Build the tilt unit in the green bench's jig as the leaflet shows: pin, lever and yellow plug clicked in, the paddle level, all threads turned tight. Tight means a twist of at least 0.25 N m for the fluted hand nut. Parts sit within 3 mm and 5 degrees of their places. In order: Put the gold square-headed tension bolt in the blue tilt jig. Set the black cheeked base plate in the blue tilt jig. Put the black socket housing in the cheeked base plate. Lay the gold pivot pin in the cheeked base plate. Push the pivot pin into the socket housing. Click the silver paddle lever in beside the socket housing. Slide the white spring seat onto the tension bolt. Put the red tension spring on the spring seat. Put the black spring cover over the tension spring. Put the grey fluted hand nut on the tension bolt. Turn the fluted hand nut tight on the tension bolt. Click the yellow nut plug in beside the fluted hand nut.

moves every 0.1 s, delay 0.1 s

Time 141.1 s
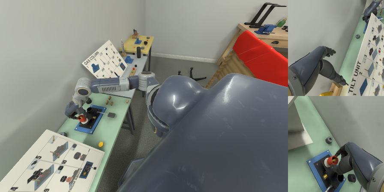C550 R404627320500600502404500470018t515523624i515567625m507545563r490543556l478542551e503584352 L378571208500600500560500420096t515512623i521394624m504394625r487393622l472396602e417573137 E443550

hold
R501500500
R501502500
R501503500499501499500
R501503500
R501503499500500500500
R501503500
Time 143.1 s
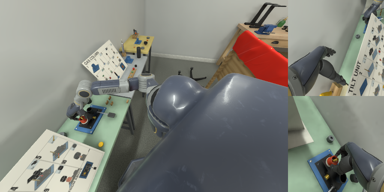C550 R404631320500600501404501471018t515523624i515567625m507545563r490543556l478542551e503586351 L378571208500600500560500420096t515512623i521394624m504394625r487393622l472396602e417573137 E443550

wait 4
Rt501512497i501490498r499500500
Rt501508498i501493499
Rt500502500i500498500r500500499
Rt500499500i500501500r501500500
Rt500497500i500502499
Rt500497500i500503500
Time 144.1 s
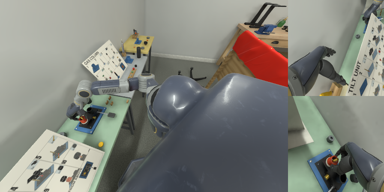C550 R404631320500600501404501471019t515522624i515569625m507545563r490543555l478542551e503586351 L378571208500600500560500420096t515512623i521394624m504394625r487393622l472396602e417573137 E443550

Rt500496500i500504500m500500501
Rt500490500i500511500m500499505r500497503l500500503
Ri500510500m500498507r499498506l500498505
Ri500508500m500498508r499499505l501497505
Rt500498500m500500506r500500503l501498504
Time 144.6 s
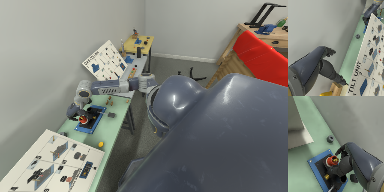C550 R404631320500600501404501471034t515512624i515580625m507543568r490540560l478541555e503586351 L378571208500600500560500420096t515512623i521394624m504394625r487393622l472396602e417573137 E443550

Rr500500502l500500502
Rm499501502r500500502l500500502
Rr500500502l500500502
Rm500500501r500500502
R501499500r500500502
R501498500r500500502
R501494500
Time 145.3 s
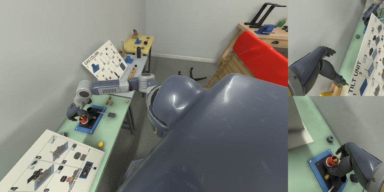C550 R404631320500600501404501471036t515511624i515582625m506544574r490541564l478539559e503586351 L378571208500600500560500420096t515512623i521394624m504394625r487393622l472396602e417573137 E443550

R502482500
R501473502
R497475512500502500500
R493482523500504500500
R490493534500506500500e497492502
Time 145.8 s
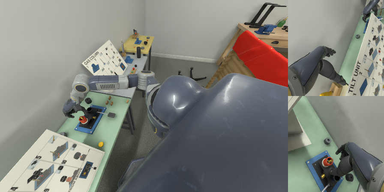C550 R404621323500600501404501472036t515511624i515582625m506544574r490541566l478539559e502582352 L378571208500600500560500420096t515512623i521394624m504394625r487393622l472396602e417573137 E443550

R488504542500507500500e497495501
R487509544500506501500
R487512542500506501500
R487515541500506500500
R487517541500506500500
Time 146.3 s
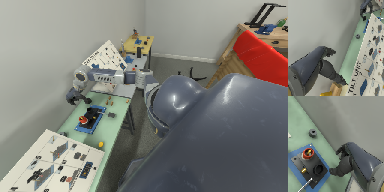C550 R396624347500600500401500485036t515511624i515582625m506544574r490541566l478539559e497581352 L378571208500600500560500420096t515512623i521394624m504394625r487393622l472396602e417573137 E443550

R488519539500506501500
R489520536501506501500
R492518528501505501500e486500495
R495514519501504501500
R499506510
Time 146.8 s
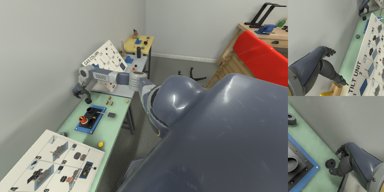C550 R390634366500600500400500495036t515511624i515582625m506544574r490541566l478539559e490582349 L378571208500600500560500420096t515512623i521394624m504394625r487393622l472396602e417573137 E443550

hold
hold
hold
hold
R501508499
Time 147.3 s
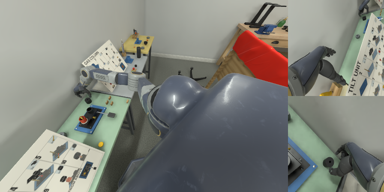C550 R389635367500600501400500496036t515511624i515582625m506544574r490541566l478539559e490582349 L378571208500600500560500420096t515512623i521394624m504394625r487393622l472396602e417573137 E443550

R502516499
R502517499
R501514500
R501513500
R501511499
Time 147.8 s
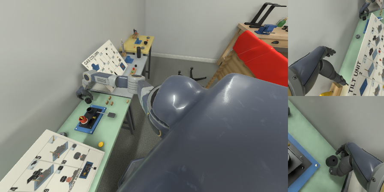C550 R389644367500600501400500496036t515511624i515582625m506544574r490541566l478539559e489586346 L378571208500600500560500420096t515512623i521394624m504394625r487393622l472396602e417573137 E443550

R501506499
hold
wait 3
Rt500505500i500495500
hold
Ri500495500
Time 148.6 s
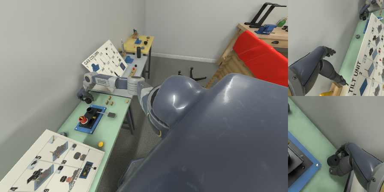C550 R389646367500600501400500496033t515513624i515580625m506544574r490541566l478539559e489587346 L378571208500600500560500420096t515512623i521394624m504394625r487393622l472396602e417573137 E443550

Rt500504500i500495500
Rt500504500i500495500
Rt500504500i500495500
Rt500504500i500495500
Rt500502500i500498500
Rt500507499i501494499m500500499r500500499l501500499
Rt501511498i502489498m500500497r500500497l501500497
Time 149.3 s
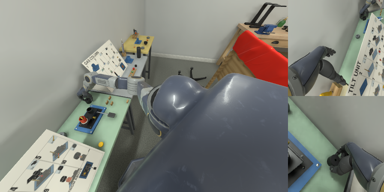C550 R389646367500600501400500496025t515519625i515573626m507544574r490541566l478539559e489587346 L378571208500600500560500420096t515512623i521394624m504394625r487393622l472396602e417573137 E443550

Rt501513497i502488497
Rt501514497i501486497m500500497r500500497
Rm500500497r500500497l500500498
Rm500500497l500500498
Ri502486497m500500497r500500497l500501498
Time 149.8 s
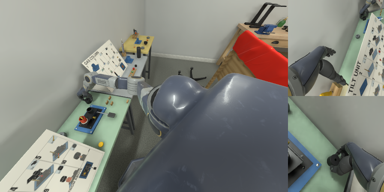C550 R389646367500600501400500496022t515520624i515572625m507544569r490540561l479540555e489587346 L378571208500600500560500420096t515512623i521394624m504394625r487393622l472396602e417573137 E443550

R501498500t501514497m500500497r500500497l500501498
R501495500t501515497i502485497m500500497l500501498
R501490500m500500497r500501498l500501498
R502483499500501500500
R504476492500502500500m500501498r499501498l500501498e507489508
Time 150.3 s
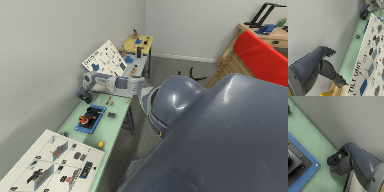C550 R389644367500600501400500496022t515521624i515572625m507544565r491541558l479541553e489586346 L378571208500600500560500420096t515512623i521394624m504394625r487393622l472396602e417573137 E443550

R508471480500504500500
R512470470500505500500
R513471465500505500500m500501499r500502499
R513474463500506500500
R513476462499506500500
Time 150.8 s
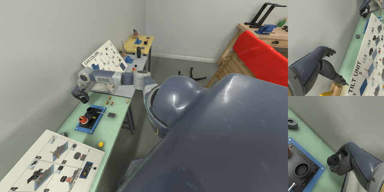C550 R394628353499600502400499504023t515520624i515572625m507545563r490542556l478542551e499581352 L378571208500600500560500420096t515512623i521394624m504394625r487393622l472396602e417573137 E443550

R513477461499505500500e505490505
R514479461500505499500
R515482459500506499500
R515484458499507500500
R513488463499506500500
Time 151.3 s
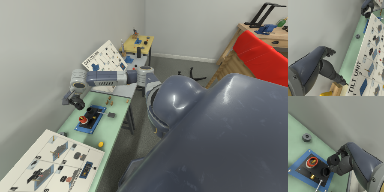C550 R401616331499600502401499516023t515520624i515572625m507546563r490543556l478542551e501577354 L378571208500600500560500420096t515512623i521394624m504394625r487393622l472396602e417573137 E443550

R510493471500505500500
R507497481500503500500e493496499
hold
hold
hold
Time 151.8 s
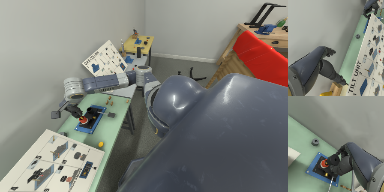C550 R405614320499600502402499522023t515520624i515572625m507546563r490543556l478542551e498576354 L378571208500600500560500420096t515512623i521394624m504394625r487393622l472396602e417573137 E443550

R501499500
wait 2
R501501500
R501503500
R501505500
R502505500
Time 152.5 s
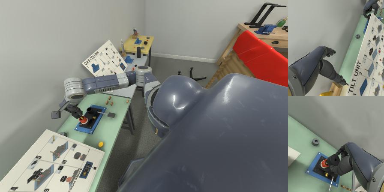C550 R405615320499600501402499522023t515520624i515572625m507546563r490543556l478542551e498577353 L378571208500600500560500420096t515512623i521394624m504394625r487393622l472396602e417573137 E443550

R502505500
R501505500
R501505500
R501505500
R502505500
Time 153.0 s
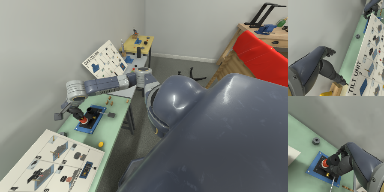C550 R405618320499600501402499522023t515520624i515572625m507546563r490543556l478542551e499579353 L378571208500600500560500420096t515512623i521394624m504394625r487393622l472396602e417573137 E443550

R502505500
R501505500
R501505501
R501505500
R501505500
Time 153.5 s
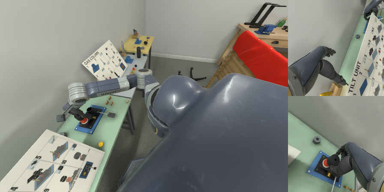C550 R405621320499600501402499522023t515520624i515572625m507546563r490543556l478542551e500580352 L378571208500600500560500420096t515512623i521394624m504394625r487393622l472396602e417573137 E443550

R502505500500500501500
R502504500
R501503500
R501503500
R501504500
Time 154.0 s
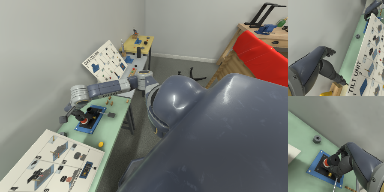C550 R405623320498600501402498522023t515520624i515571625m507546563r490543556l478542551e500582352 L378571208500600500560500420096t515512623i521394624m504394625r487393622l472396602e417573137 E443550

R501505501
R501506501t500514498
R501499501
hold
hold
